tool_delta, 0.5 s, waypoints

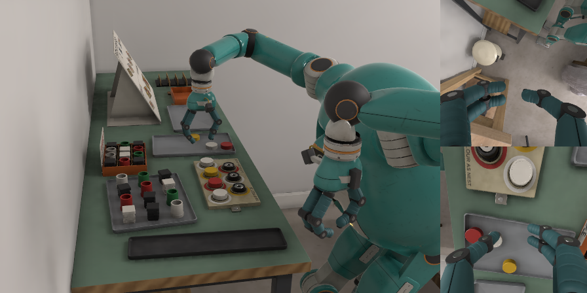R -49 588 1425, -1 100 -1, -93 -1 -37, 46, tips 0 -32 146, 12 31 146, -12 31 147. L 204 482 745, 0 100 0, 85 0 53, 22, tips 0 20 129, 12 -19 131, -12 -19 131. Base. Camera 651, 1 40 92, 100 -2 0

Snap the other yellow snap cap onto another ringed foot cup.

R391483511500500500499t500500500i500500500m500501500 L500500500500500500501t500500501i500500500m500500500 B500500500
